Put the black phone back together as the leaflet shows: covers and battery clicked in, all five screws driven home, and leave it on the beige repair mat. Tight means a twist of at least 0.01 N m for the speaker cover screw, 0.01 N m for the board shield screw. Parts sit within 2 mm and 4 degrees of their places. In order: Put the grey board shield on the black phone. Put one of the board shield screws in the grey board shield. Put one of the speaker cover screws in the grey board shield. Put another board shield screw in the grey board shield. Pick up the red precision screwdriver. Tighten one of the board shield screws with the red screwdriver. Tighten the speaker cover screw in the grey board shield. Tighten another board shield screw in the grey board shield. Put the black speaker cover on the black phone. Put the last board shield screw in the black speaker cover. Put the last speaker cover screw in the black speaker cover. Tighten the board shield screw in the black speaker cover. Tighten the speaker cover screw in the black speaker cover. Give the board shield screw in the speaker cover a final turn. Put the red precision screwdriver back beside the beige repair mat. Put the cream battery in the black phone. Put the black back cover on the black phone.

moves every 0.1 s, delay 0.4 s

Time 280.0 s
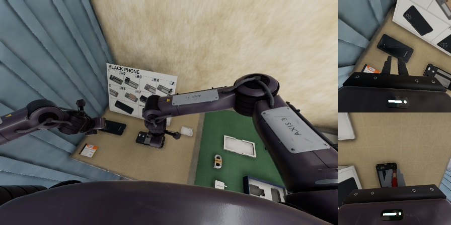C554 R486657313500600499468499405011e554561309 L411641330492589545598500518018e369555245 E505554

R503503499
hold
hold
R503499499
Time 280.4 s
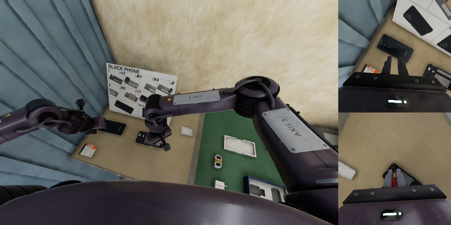C554 R486657313500600500415500448011e555563308 L411640330492589545598500518018e369556245 E505554

R503496499500497499500
R501495499500478500500
R499497498500457500500
R499499498500448500500
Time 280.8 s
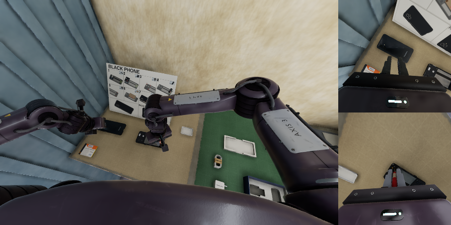C554 R486657313500600500410499456011e556563308 L411640330492589545598500518018e369556245 E505554

R500499498500447500500e491484501
R500499498500447501500
R500499498500447501500e492482500
R501500498500447500500
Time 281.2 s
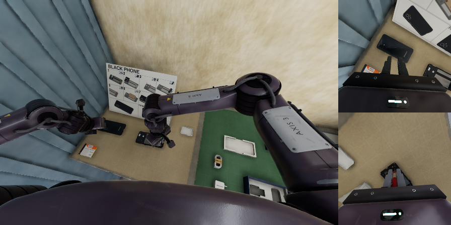C554 R486656313500600499430500429011e554560308 L411640330492589545598500518018e368556245 E505554

R501499498500446500500
R501499497500447501500e490482498
R501499497500447501500
R501499498500446500500
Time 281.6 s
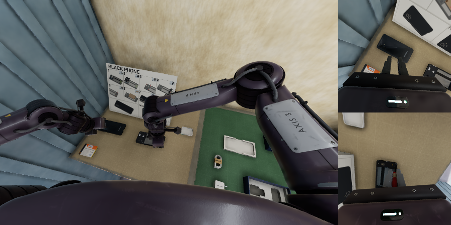C554 R486656312500600500515500401011e552553309 L411641330492589545598500518018e369556245 E505554

R502499498500446500500
R502499498500447501500
R502500499500447501500e495493498
R503500499500447500500e499501500
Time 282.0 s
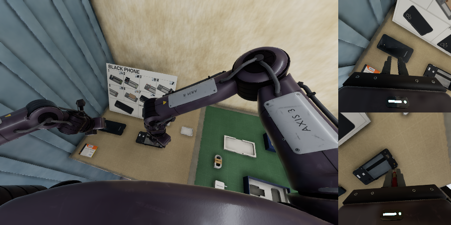C554 R486656312500600500577499436011e548545308 L411641330492589545598500518018e369556245 E505554

R503499499500447500500e500501500
R502499499500446501500e500500500
R502499499500446501500e500501500
R502499500500447500500e502503501
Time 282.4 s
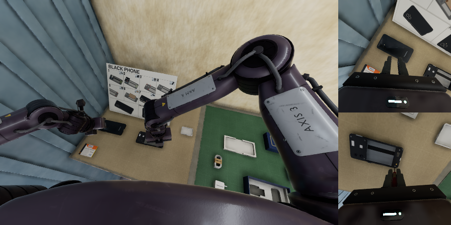C554 R487656312500600500599500513011e545539307 L411641330492589545598500518018e369556245 E505554

R502499500500447500500e499500500
R501500500500446500500e496497499
R501500500500446501500e499502500
R501499501500447501500e502504501
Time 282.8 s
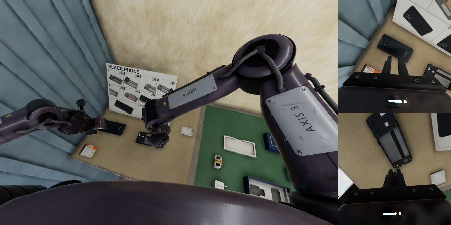C554 R487656312500600500549500587011e545539307 L411640330492589545598500518018e369556245 E505554

R501499500500447500500e499501500
R501499500500446500500e498501500
R500499500500450500500
R500500500500470500500
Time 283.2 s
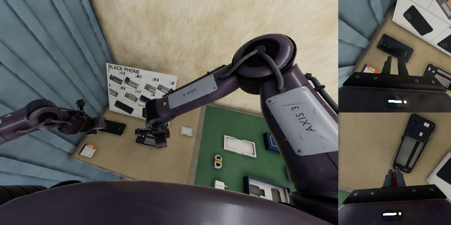C554 R488656312500600500469500595011e545539307 L411641330492589545598500518018e369556245 E505554

R501501499500490500500
hold
hold
hold
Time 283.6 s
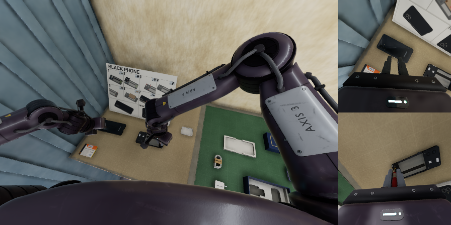C554 R487656313500600499415500553011e544538306 L411641330492589545598500518018e369556245 E505554

hold
hold
hold
hold
R501500498
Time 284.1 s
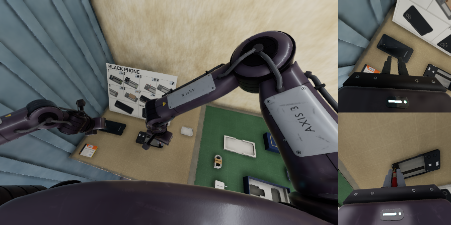C554 R487657313500600499411501545011e544538306 L411641330492589545598500518018e369556245 E505554

R501503498
R501505498500503500500
R501503498501522500500
R501502498501543500500
R501503498500552501500
R501503498500554501500
R501503498500555500500
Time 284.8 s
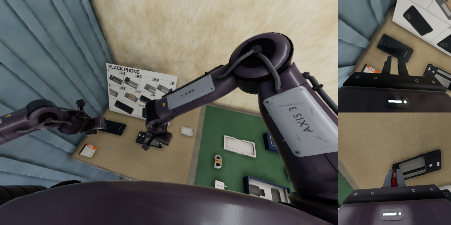C554 R487658313500600499411501546011e543539306 L411641330492589545598500518018e369556245 E505554

R501503498500555500500
R501503498500554500500
R501503498500554500500
R501503498500555501500
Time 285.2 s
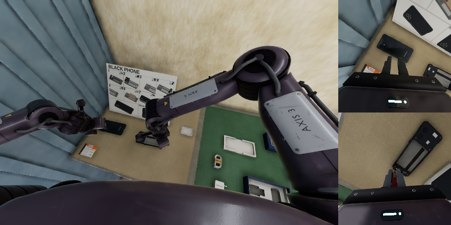C554 R487658312500600500465500594011e548546308 L411641330492589545598500518018e368556245 E505554

R501503498500555500500
R501503498500554500500
R500503498500554500500e500513499
R500503499500555500500e497503500
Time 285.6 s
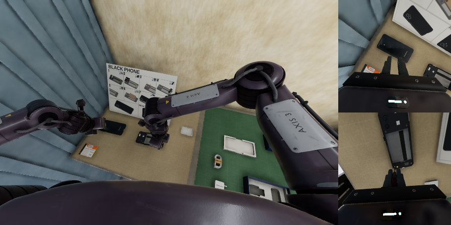C554 R487658312501600500545500589011e552554309 L411641330492589545598500518018e369556245 E505554

R501503499500555500500e497500500
R501503499500554500500e497503500
R501503500500554500500e496502500
R501502500500554499500e499505499
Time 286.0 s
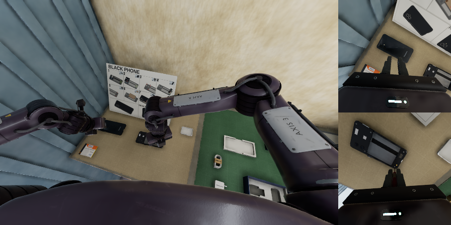C554 R487657312500600500596500528011e555561309 L411641330492589545598500518018e368556245 E505554

R501503500500555499500e497502499
R502503500500555500500e498501500
R502503500500554500500e500502500
R502502500500554500500e499504500
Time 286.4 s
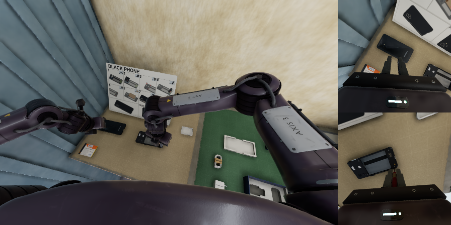C554 R486657312500600500585500448011e554560309 L411640330492589545598500518018e369556245 E505554

R502503500500555500500e498502500
R503503500500555500500e499502500
R503503500500554499500e498501500
R503503500500554499500
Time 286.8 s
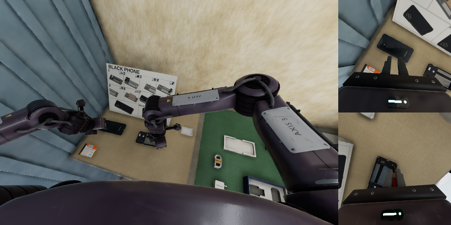C554 R486658312500600499529499404011e554561309 L411641330492589544598500518018e369556245 E505554

R504503500500551499500e504513498
R504503500500532500500e501507499
Re499502500
R503502499501502499500
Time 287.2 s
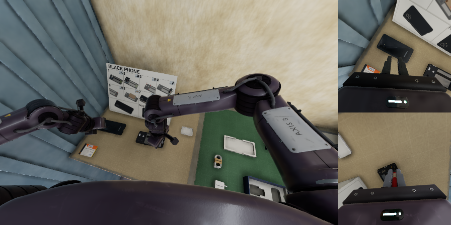C554 R486657312500600499441499419011e555561309 L411640330492589545598500518018e369556245 E505554

hold
R503503500500501499500
hold
hold
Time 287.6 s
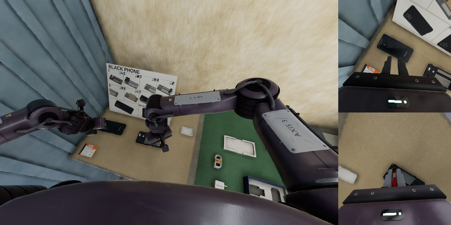C554 R486657313499600499410499456011e556564308 L411640330492589545598500518018e369556245 E505554

R503499499
R503496499500496499500e497490501
R501495500500477500500e493480502
R500497500500457500500e493479501
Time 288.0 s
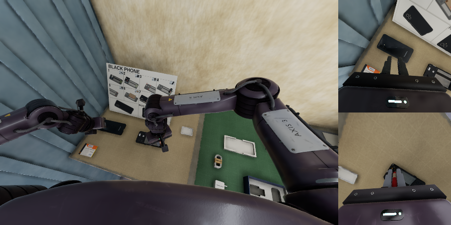C554 R486657313500600499410499457011e556564308 L411640330492589545598500518018e369556245 E505554

R500499498500448500500
R500499498500447500500e490483501
R500499499500447501500
R500499499500447501500
